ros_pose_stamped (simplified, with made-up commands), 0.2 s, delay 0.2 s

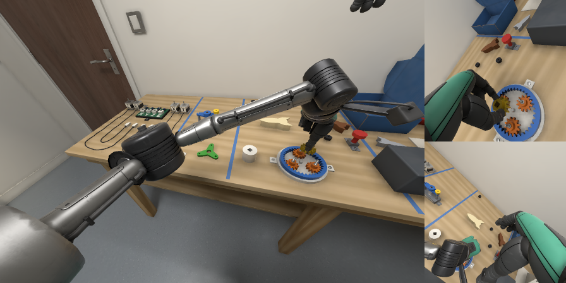R 520 -142 387, 0 1 -100, 99 16 0, 96, tips 15 -12 123, 21 106 124, 4 106 125, -13 107 122, -28 104 102. L 562 -158 93, 0 1 -100, -87 50 0, 10, tips 15 -30 124, 15 -64 125, 7 -45 63, -10 -42 56, -22 -42 51. Base. Camera 205 23 384, 72 23 -66, 25 -97 -7
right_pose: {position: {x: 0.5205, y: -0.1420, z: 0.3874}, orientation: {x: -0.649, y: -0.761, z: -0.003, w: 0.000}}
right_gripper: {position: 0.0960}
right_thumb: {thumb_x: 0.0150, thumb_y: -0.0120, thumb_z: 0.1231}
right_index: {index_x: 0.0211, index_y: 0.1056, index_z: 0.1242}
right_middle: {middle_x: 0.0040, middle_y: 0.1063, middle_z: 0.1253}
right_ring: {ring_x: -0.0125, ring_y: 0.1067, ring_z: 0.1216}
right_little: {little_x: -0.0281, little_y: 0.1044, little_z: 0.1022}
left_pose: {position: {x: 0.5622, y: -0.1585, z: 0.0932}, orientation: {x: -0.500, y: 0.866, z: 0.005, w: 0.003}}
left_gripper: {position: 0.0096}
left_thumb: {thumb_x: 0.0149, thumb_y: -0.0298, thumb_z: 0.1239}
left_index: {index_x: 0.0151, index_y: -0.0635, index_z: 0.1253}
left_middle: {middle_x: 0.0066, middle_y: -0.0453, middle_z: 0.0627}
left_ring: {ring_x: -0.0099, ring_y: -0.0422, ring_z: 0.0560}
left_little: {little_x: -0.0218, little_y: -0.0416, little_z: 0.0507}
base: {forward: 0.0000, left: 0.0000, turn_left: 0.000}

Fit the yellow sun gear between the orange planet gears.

right_pose: {position: {x: 0.5205, y: -0.1415, z: 0.3875}, orientation: {x: -0.649, y: -0.761, z: -0.003, w: 0.000}}
left_pose: {position: {x: 0.5618, y: -0.1581, z: 0.0885}, orientation: {x: -0.499, y: 0.867, z: 0.003, w: 0.002}}
left_gripper: {position: 0.0000}
left_thumb: {thumb_x: 0.0155, thumb_y: -0.0408, thumb_z: 0.1210}
left_index: {index_x: 0.0166, index_y: -0.0527, index_z: 0.1223}
left_middle: {middle_x: 0.0065, middle_y: -0.0450, middle_z: 0.0630}
left_ring: {ring_x: -0.0104, ring_y: -0.0417, ring_z: 0.0567}
left_little: {little_x: -0.0214, little_y: -0.0416, little_z: 0.0505}
